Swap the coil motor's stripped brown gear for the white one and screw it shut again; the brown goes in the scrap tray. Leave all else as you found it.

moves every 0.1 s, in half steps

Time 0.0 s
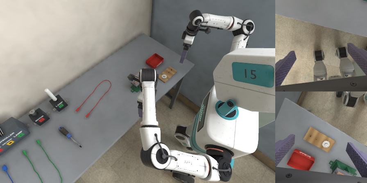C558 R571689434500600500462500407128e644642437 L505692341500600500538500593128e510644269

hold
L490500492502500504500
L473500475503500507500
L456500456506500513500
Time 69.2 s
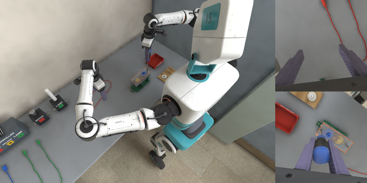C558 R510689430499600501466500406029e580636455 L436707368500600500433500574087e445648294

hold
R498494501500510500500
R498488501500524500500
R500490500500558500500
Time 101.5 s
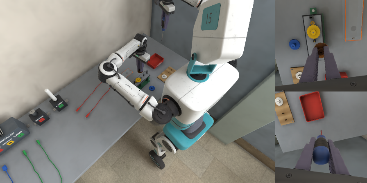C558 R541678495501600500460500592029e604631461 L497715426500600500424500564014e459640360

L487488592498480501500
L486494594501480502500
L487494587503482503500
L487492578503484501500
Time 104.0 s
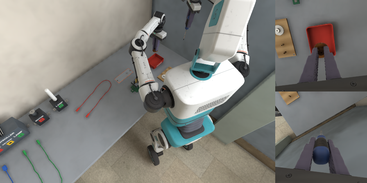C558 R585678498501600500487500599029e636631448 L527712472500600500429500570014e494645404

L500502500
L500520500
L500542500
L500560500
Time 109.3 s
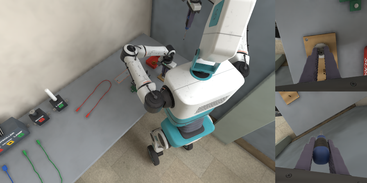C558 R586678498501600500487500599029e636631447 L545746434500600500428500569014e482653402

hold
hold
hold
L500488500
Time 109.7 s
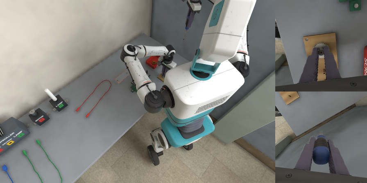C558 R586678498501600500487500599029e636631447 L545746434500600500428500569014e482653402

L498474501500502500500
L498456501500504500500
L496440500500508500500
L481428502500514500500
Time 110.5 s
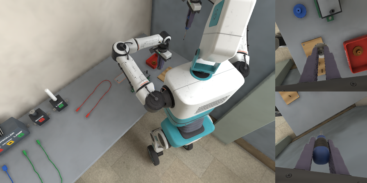C558 R586678498501600500487500599029e636631447 L532719435501600501443500582014e472642394

L442452507498516501500
L454464505498514501500
L469476503501510502500
L484486503501504502500
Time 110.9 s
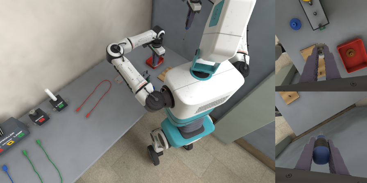C558 R586678498501600500487500599029e636631447 L523712436500600501451500587014e465639388

hold
hold
hold
B500500501
B500500510
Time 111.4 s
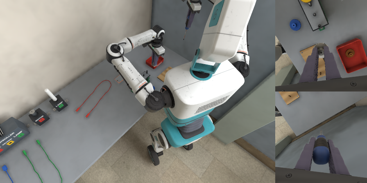C558 R585678498501600500487500599029e636631448 L523712436500600500451500587014e465639388

B500500527
R496500500 L497500499 B500500544
L495500498 B500500555
B500500560
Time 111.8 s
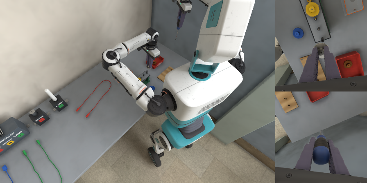C558 R566678499501600500475500597029e623631454 L512712429500600500440500580014e461639374

R500498500 B500500559
B500500551
B500500537
B500500519
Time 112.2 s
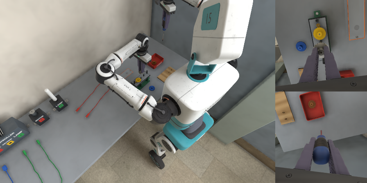C558 R541678495501600500460500592029e604631461 L499712418500600500429500570014e457639356

R504500500 L503500501
R505500502 L503500503
hold
hold
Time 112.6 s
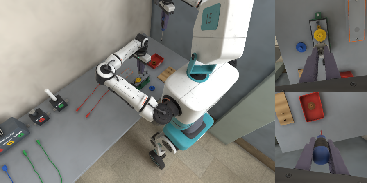C558 R541678496501600500460500592029e604631461 L499712418500600500428500570014e457639356

L500504500
L500522500
L501540502
L501546502
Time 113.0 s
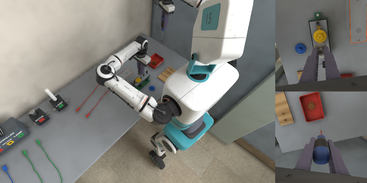C558 R541678495501600500460500592029e604631461 L499716418500600500428500569014e457641356

L501544502
L500534500
L502524499
L500520500
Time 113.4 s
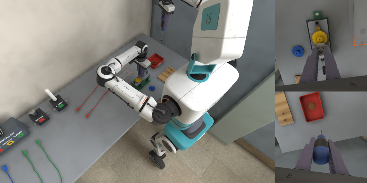C558 R541678495501600500460500592029e604631461 L499724418500600500428500569014e456645357

L500518500
L500512500
L500506500
hold
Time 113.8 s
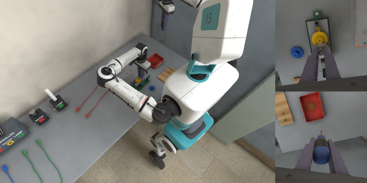C558 R541678495501600500460500592029e604631461 L499727418500600500428500569014e456647358

hold
L500502500500500500522
hold
hold
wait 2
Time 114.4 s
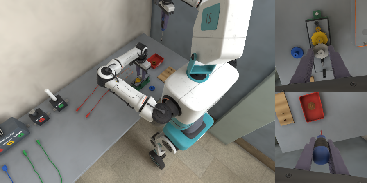C558 R541678495501600500460500592029e604631461 L499727418500600500428500569036e456647358

hold
L500486500
L500462500
L514446492
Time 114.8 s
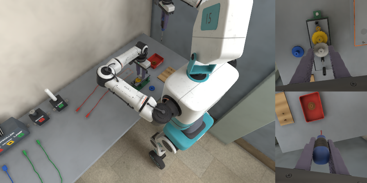C558 R541678495501600500460500592029e604631461 L499723418500600500428500569036e456645357

L542442476
L568460465
L583492456e521476517
L574530460
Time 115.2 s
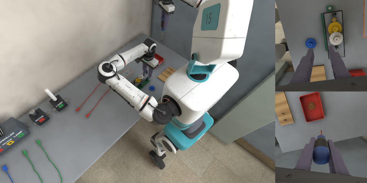C558 R541678495501600500460500592029e604631461 L512715411500600501428499569036e459639359

L552564474
L528578485499502498500
L511566495
L502542499
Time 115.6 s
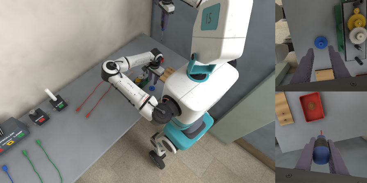C558 R541678495501600500460500592029e604631461 L520730407500600500429500570036e461645364

L500518500
hold
hold
hold
L498516501
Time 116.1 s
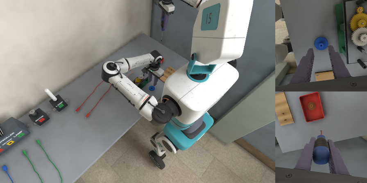C558 R541678495501600500460500592029e604631461 L520732407500600500429500570036e461646364

L498536501
L501550502
L500556500
L500550500
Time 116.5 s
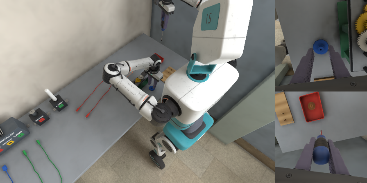C558 R541678495501600500460500592029e604631461 L520742407500600500429500570036e462652366

L500538500
L502520499
hold
L500500500
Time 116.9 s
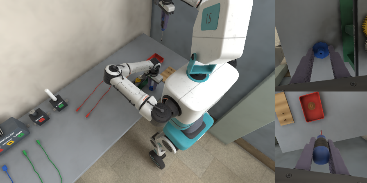C558 R541678495501600500460500592029e604631461 L520748407500600500429500570036e462655367

L500500500500500500476
hold
hold
hold
hold
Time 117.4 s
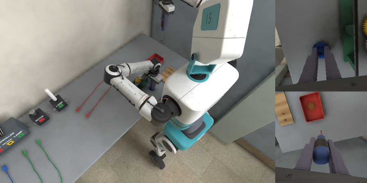C558 R541678495501600500460500592029e604631461 L520748407500600500429500570015e462655367

hold
hold
L500500500500500500496
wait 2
L500484500
L500466500
L498446501e499464492
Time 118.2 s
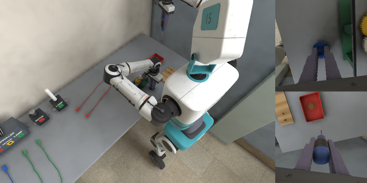C558 R541678495501600500460500592029e604631461 L520744407500600500429500570015e462653366

L500426500
L500412500
L495406504
L479416521
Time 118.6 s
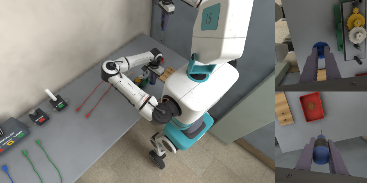C558 R541678495501600500460500592029e604631461 L519725408500600501429500570015e461642363

L460434542
L447462557
L441488560
L453500550
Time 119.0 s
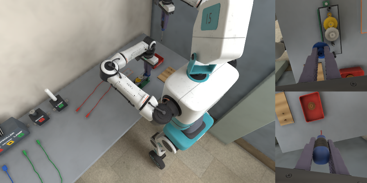C558 R541678495501600500460500592029e604631461 L510716417501600500429501570015e461641361

L466502535
L482502519
hold
hold
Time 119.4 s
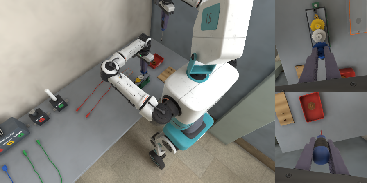C558 R541678495501600500460500592029e604631461 L504716424500600500429500570015e461642362

hold
L502512499
L502524499
L502526499
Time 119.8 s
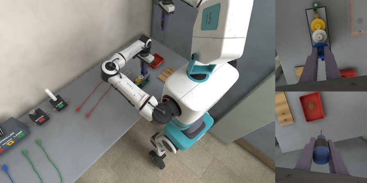C558 R541678495501600500460500592029e604631461 L504719424500600500429500570015e461643363

L502522499
L500520500
L500518500e501502502
L500512500
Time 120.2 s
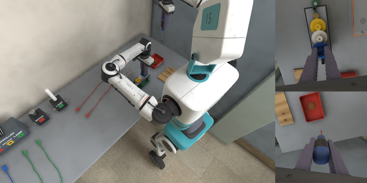C558 R541678495501600500460500592029e604631461 L504724424500600500429500570015e461645363

L500506500
hold
hold
L500502500500500500522
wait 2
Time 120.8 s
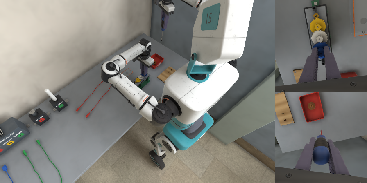C558 R541678495501600500460500592029e604631461 L504724424500600500429500570015e461645363

hold
hold
hold
L500494500
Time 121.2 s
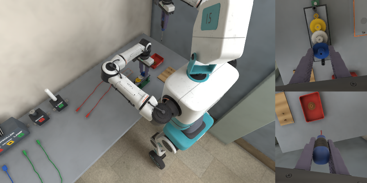C558 R541678495501600500460500592029e604631461 L504725424500600500429500570037e461645363

L500476500
L495458502500500500540
L467454509500500500540
L434462515500500500540
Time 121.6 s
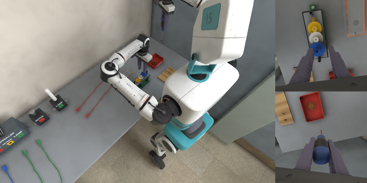C558 R541678495501600500460500592029e604631461 L501717425500600500429500570037e460642362

L414478519500500500540
L406496521500500500540
L406516521
L412532520
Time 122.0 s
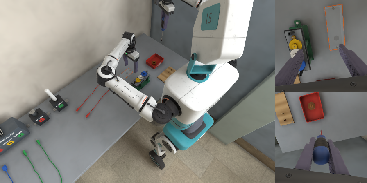C558 R541678495501600500460500592029e604631461 L481716429501600500429500570088e457644358

L424552517
L439566515
L457558511
L473542508
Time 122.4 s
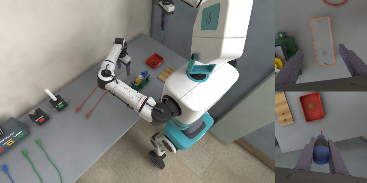C558 R541678495501600500460500592029e604631461 L467729432501600500429500570088e455652358

L486522504
L496508500
hold
hold
hold
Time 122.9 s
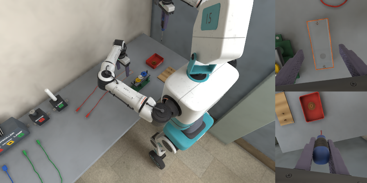C558 R541678495501600500460500592029e604631461 L465731432500600500429500570088e455654358

hold
L501498502
hold
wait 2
L500518500
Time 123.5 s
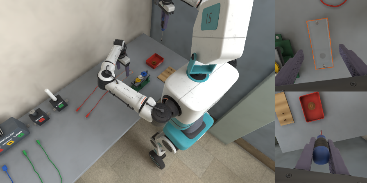C558 R541678495501600500460500592029e604631461 L465731433500600501429500570088e455653358

L500536500
L500554500497500499500
L500560500
L500552500
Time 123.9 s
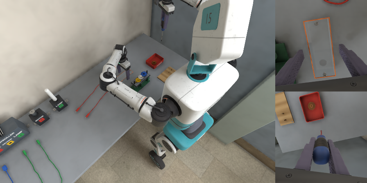C558 R541678495501600500460500592029e604631461 L465743433500600499429501570088e456659360

L500538500
L500520500
L500506500
hold
L500500500500500500467
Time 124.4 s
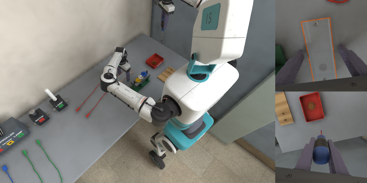C558 R541678495501600500460500592029e604631461 L465747433500600499429501570088e457662361

hold
hold
hold
hold
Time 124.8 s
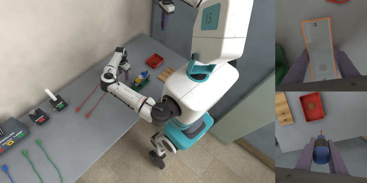C558 R541678495501600500460500592029e604631461 L465747433500600499429501570058e457662361

hold
hold
L500500500500500500496
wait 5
Re500502500 L500486500e499484498
L500470500
L500448500
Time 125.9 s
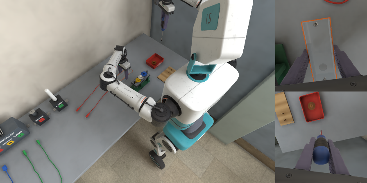C558 R541678495501600500460500592029e604631461 L465742433500600499429501570058e456659360

L502432499
L509418496
L518412492
L529412487
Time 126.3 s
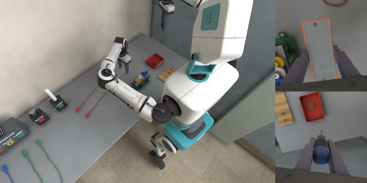C558 R541678495501600500460500592029e604631461 L468724431500600500429500570058e456651358

L542420481
L555438475
L567456469
L576476465
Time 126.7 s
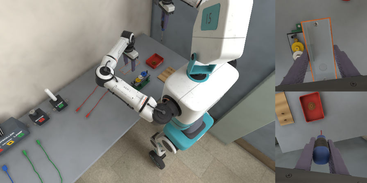C558 R541678495501600500460500592029e604631461 L482712426500600500429500570058e456643356

L583494465
L581510465e506488504
L570520470
L542530481
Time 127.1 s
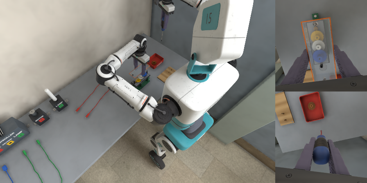C558 R541678495501600500460500592029e604631461 L498714419500600500429500570058e457640356

L516534493
L504522498
hold
hold
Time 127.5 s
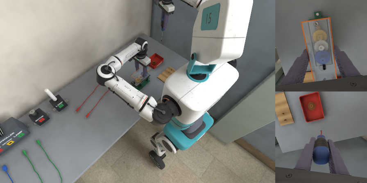C558 R541678495501600500460500592029e604631461 L499718418500600499429501570058e457642357

L497510499
L497520499503498501500
L499526498
L501526497500500500500
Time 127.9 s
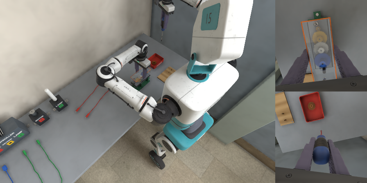C558 R541678495501600500460500592029e604631461 L499723418500600500428500570058e456644357

L500522500
L501518502
L500510500
hold
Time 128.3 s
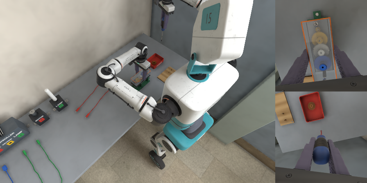C558 R541678495501600500460500592029e604631461 L499726418500600500428500570058e456646357

hold
L500502500
L501504502
L500506500
L500506500
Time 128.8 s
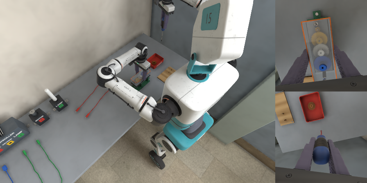C558 R541678495501600500460500592029e604631461 L499727418500600500428500570058e456647358

L500506500
L500506500
hold
hold
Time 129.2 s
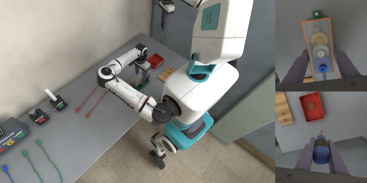C558 R541678495501600500460500592029e604631461 L499728418500600500428500570058e456647358

hold
L500502500
L500506500
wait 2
L500502500500500500530
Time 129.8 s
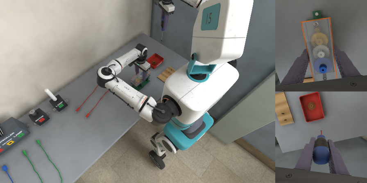C558 R541678495501600500460500592029e604631461 L499729418500600500428500570058e456648358

hold
hold
hold
R498498496500498500500 L500496500
